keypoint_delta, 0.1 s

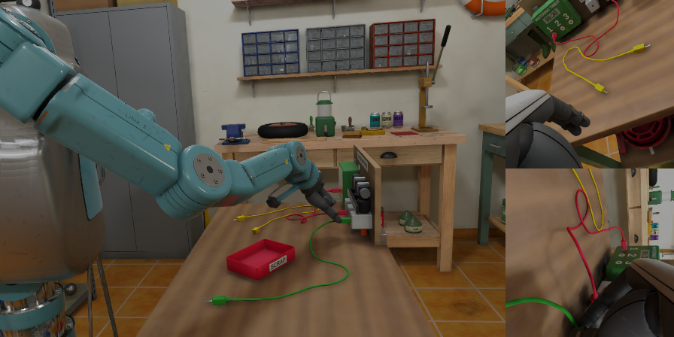R 183 314 922, 63 77 -7, 9 3 100, 0, tips 17 40 124, 17 54 125, 6 44 67. L -218 284 1095, -10 99 -3, -95 -11 -30, 96, tips 15 12 123, 21 -106 124, 4 -106 125. Base. Camera 371, -1 20 98, 100 6 0

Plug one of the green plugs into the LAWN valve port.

R496500503498501496499501495t498504499i500494498m500500501 L500500500
